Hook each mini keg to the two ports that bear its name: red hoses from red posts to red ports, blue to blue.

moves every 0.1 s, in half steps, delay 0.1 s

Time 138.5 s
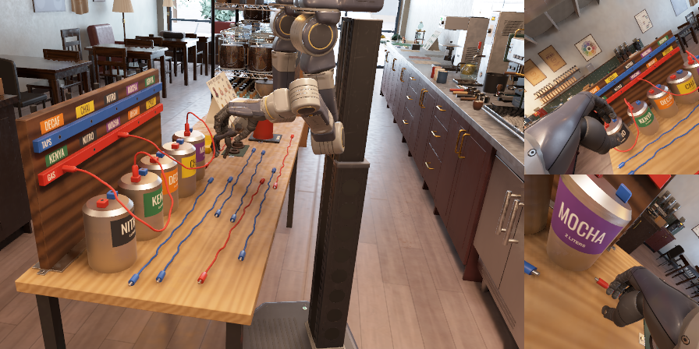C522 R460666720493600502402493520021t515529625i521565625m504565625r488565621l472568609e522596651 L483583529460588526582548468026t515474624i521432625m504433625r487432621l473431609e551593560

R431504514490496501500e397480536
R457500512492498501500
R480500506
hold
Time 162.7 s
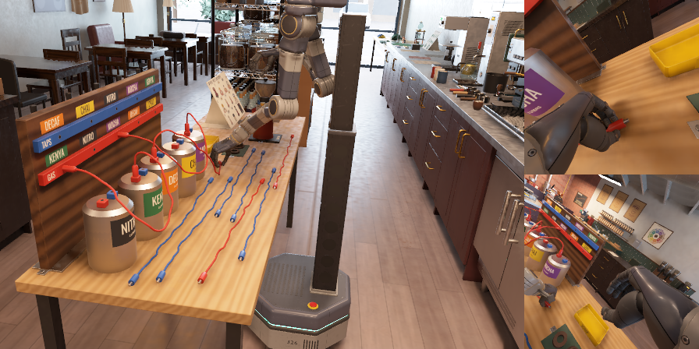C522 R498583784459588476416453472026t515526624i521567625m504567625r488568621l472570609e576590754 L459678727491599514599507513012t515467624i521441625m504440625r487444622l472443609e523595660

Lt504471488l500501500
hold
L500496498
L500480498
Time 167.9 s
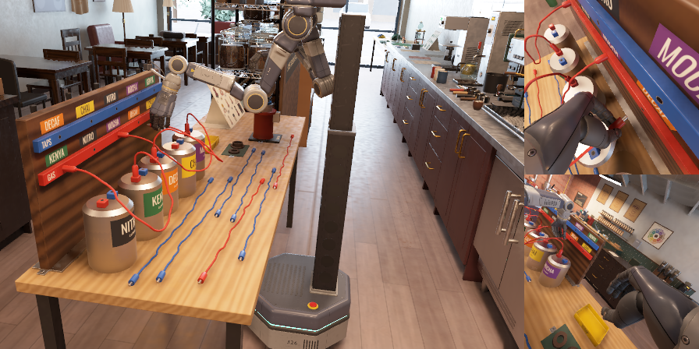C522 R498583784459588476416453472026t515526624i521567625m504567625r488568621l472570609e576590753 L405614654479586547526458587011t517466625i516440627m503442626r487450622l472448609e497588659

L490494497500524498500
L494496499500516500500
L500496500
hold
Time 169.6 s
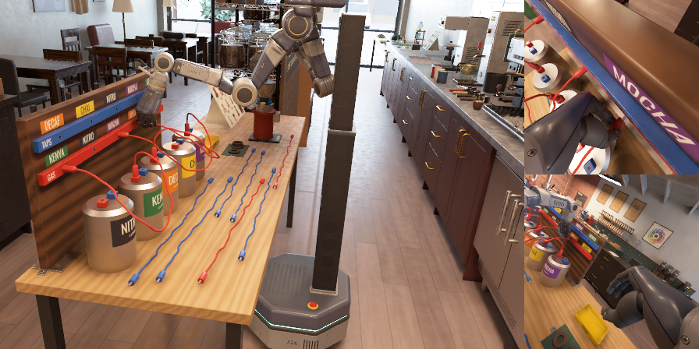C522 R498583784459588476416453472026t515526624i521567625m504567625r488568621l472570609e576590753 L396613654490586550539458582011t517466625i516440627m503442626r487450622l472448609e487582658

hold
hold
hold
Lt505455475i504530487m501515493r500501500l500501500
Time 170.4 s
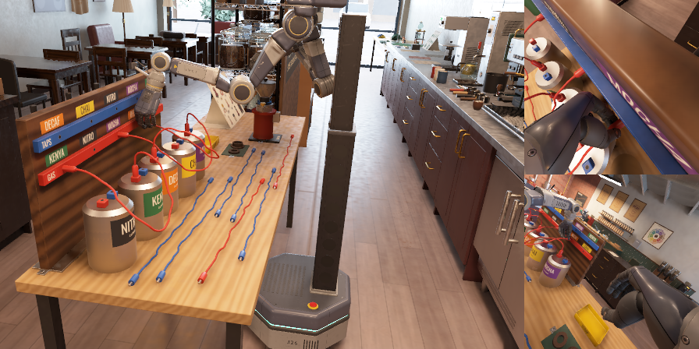C522 R498583784459588476416453472026t515526624i521567625m504567625r488568621l472570609e575590754 L395613654490587549534457584010t516466625i520440627m505441627r487449623l472449609e484580658

L467492513500488498500
L467492513500492500500t509449468i498534483m500519490r502510495
L467492513
hold
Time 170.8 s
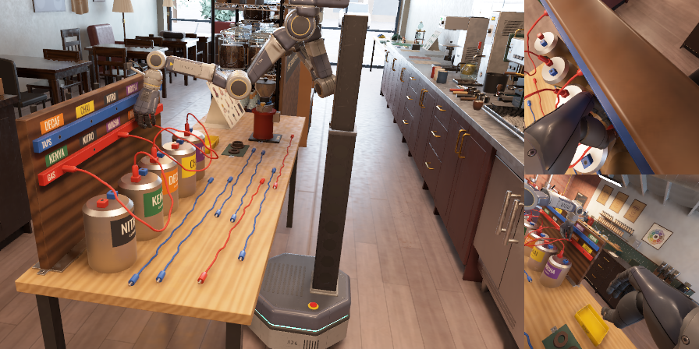C522 R500582784459588476416453472026t515526624i521567625m504567625r488568621l472570609e575590754 L393613654491587548525456586010t511467625i521442627m501441627r486448623l473450609e480576659

hold
hold
L481498510501500506500
hold
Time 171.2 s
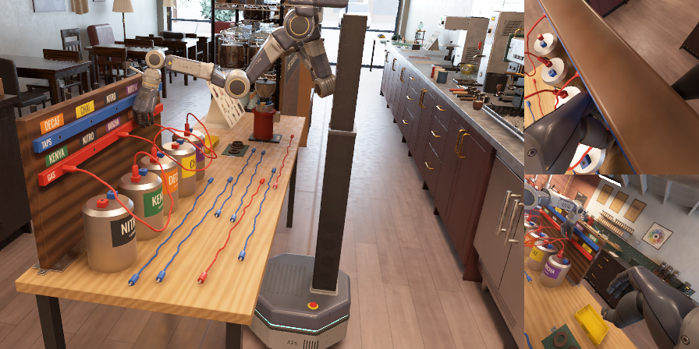C522 R499582784459588476416453472026t515526624i521567625m504567625r488568621l472570609e575590754 L392613655490588547525456586010t511467625i520441627m500442626r486450622l473450609e479575659

hold
L487498507
L492498505500500502500
L498500502
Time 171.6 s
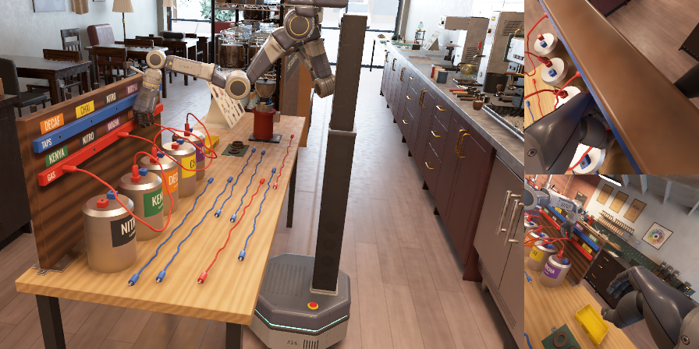C522 R499583784459588476416453472026t515526624i521567625m504567625r488568621l472570609e575590754 L392613655490587547525456586010t512467625i520441627m500442626r487450622l473450609e480576659

L502500502500500500500t510450471i499532485m505517492l500501500
L502500502t508459480i499525489m505512494r501501498l499496500
L502500502t504484494i500504497m503501497r500491500l498490501
Lt502505499i501493498m501491499r500482501l499483500
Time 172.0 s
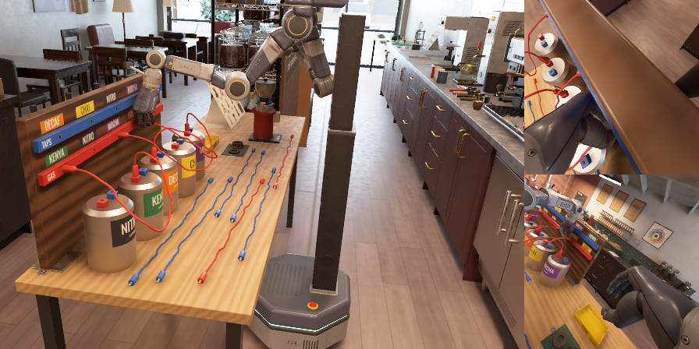C522 R498583784459588476416453472026t515526624i521567625m504567625r488568621l472570609e575590754 L393613655490588547524456587011t513467625i520441627m503442627r487449622l472449609e481577659

Lt502508500i501491499m501491499r501485500
Lt502508499i500493498m501492499r501490499
Lt501505500i500496499m500497500l501495500
Lt500501500i500500499r500499500
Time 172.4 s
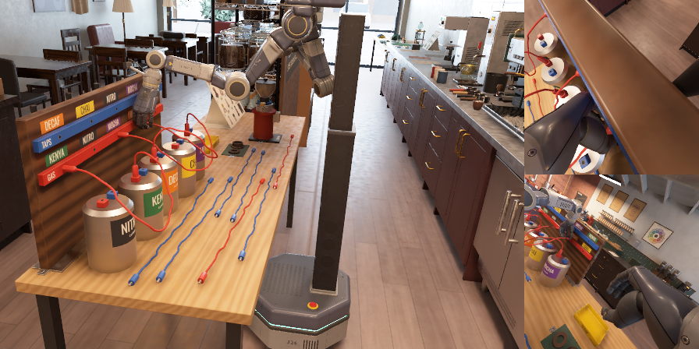C522 R498583784459588476416453472026t515526624i521567625m504567625r488568621l472570609e575590753 L392613655490588547524456586026t515473624i521433626m504433625r488433622l472434609e481577659

L506494497i500501500m500501500
L513472487500502502500i500501501m500501500
L524448478500506504500t500499500
L542436480499512508500
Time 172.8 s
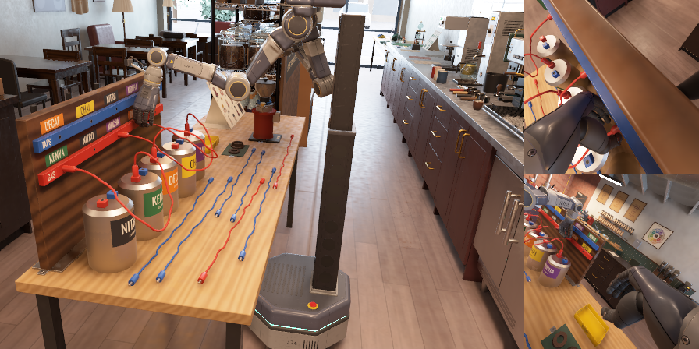C522 R498583784459588476416453472026t515526624i521567625m504567625r488568621l472570609e576590753 L394609653490587547526456586027t515474624i521432625m504432625r488432622l472431610e481577658

L559438487497518514500
L568446498498522522500
L573454503499526528500
L577466507497526534500
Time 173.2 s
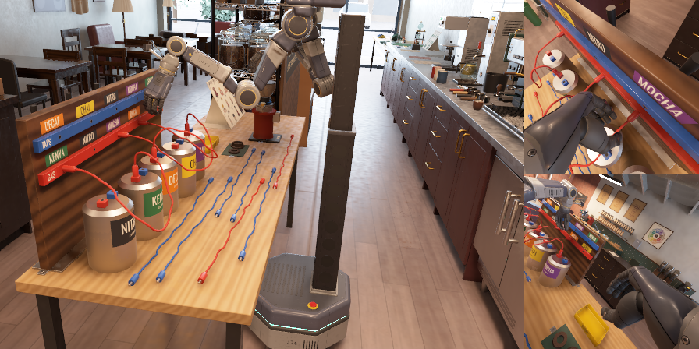C522 R498583784459588476416453472026t515526624i521567625m504567625r488568621l472570609e576590753 L407596651484587548544463582026t515474624i521433626m504432625r488432622l472431610e490584657

L575476509496526541500
L572490514492522545500
L568502516486518545500
L566506518480514540500
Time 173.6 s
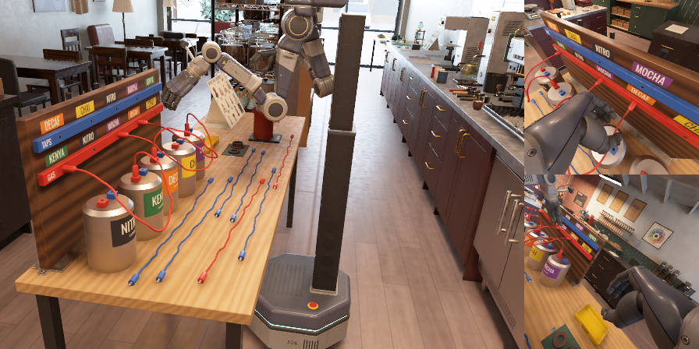C522 R498583784459588476416453472026t515526624i521567625m504567625r488568621l472570609e575590753 L422592653466582547566485573026t515474624i521433626m504432625r488432622l472431610e515594657

L566504516473512535500
L570502514466520527500
L569498512459528518500
L561494504463530509500
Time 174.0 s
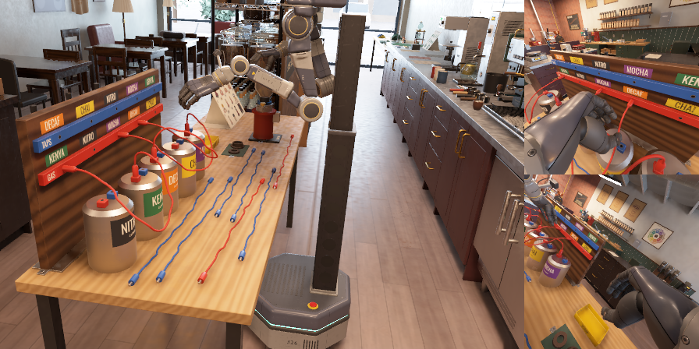C522 R498583784459588476416453472026t515526624i521567625m504567625r488568621l472570609e575590754 L437593656452581534576519562026t515474624i521433626m504432625r488432622l472431610e548594657

L550492499470534503500
L540492496478536500500
L536492495482536500500
L535490493482536498500
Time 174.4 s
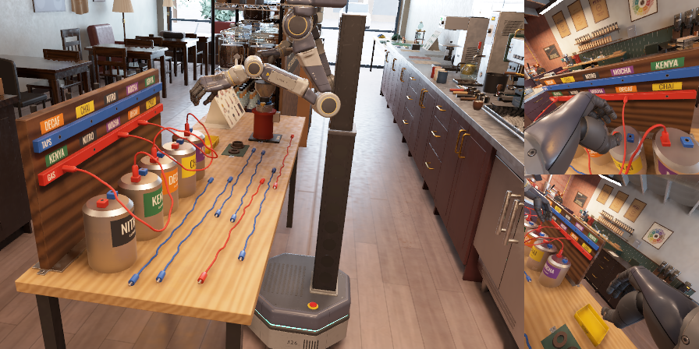C522 R498583784459588476416453472026t515526624i521567625m504567625r488568621l472570609e575590754 L447591656457586527587531538026t515474624i521433626m504433625r488432622l472431610e562589656

L537488493482538498500
L537488493484540499500
L541486492486542501500
L545484492488546503500
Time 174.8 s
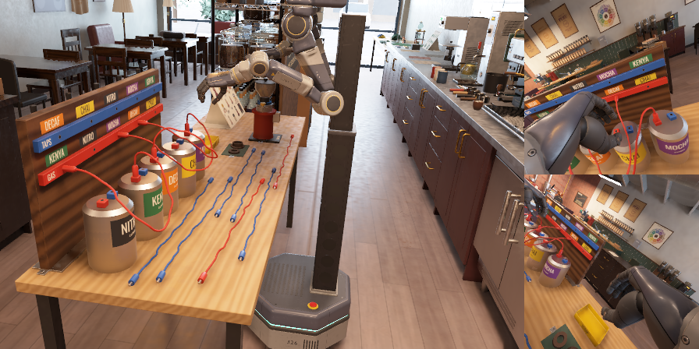C522 R498583784459588476416453472026t515526624i521567625m504567625r488568621l472570609e575590754 L455589654465590526594534508026t515474624i521433626m504433625r488432622l472431610e564588655

L549484489489550507500
L557482489491552513500
L563482490493552515500
L562486492496546518500
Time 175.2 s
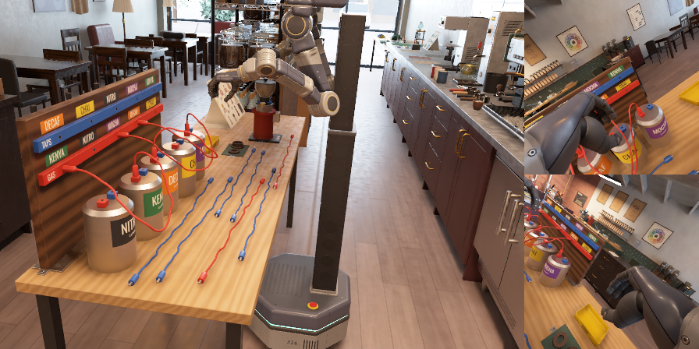C522 R498583784459588476416453472026t515526624i521567625m504567625r488568621l472570609e575590754 L468585652470590531585540466026t515474624i521433626m504433625r488432622l472431610e560590656

L554492495498538518500
L532496497499522510500
hold
hold
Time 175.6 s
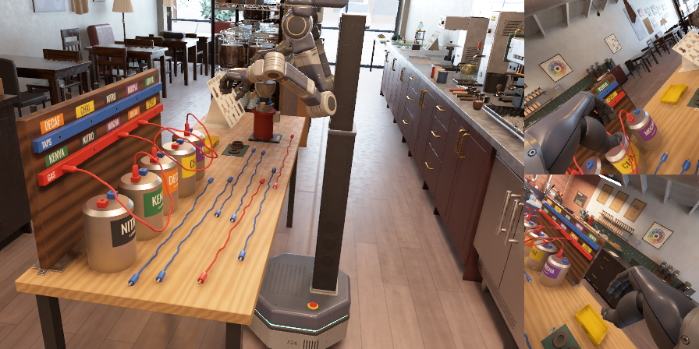C522 R498583784459588476416453472026t515526624i521567625m504567625r488568621l472570609e575590754 L477582651468588536570547447026t515474624i521433626m504433625r488432622l472431610e558591658

L500502500
hold
B500503501
B500508504
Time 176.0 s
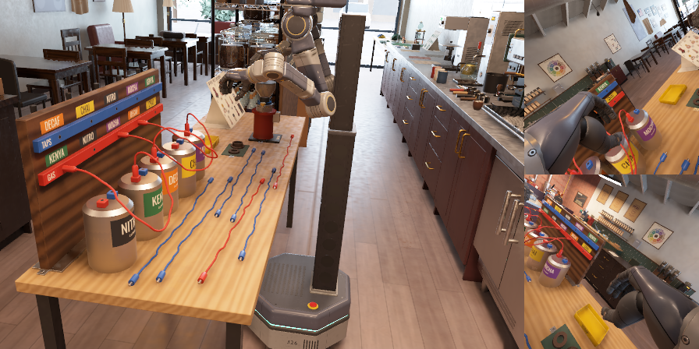C522 R498583784459588476416453472026t515526624i521567625m504567625r488568621l472570609e575590754 L477583651469588536571547447026t515474624i521433626m504433625r488432622l472431610e558591658

B501515507
B501521510
B501526513
B500531516
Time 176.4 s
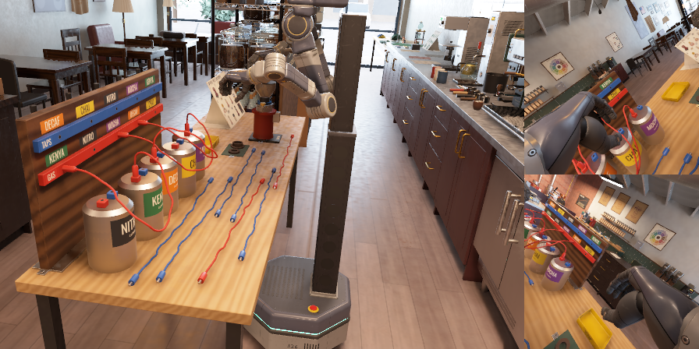C522 R495583776460588475417453470026t515526624i521567625m504567625r488568621l472570609e573590748 L477583642468588535572547449026t515474624i521433626m504433625r488432622l472431610e557591652

B501536518
B501541520
B501545522
B500549524
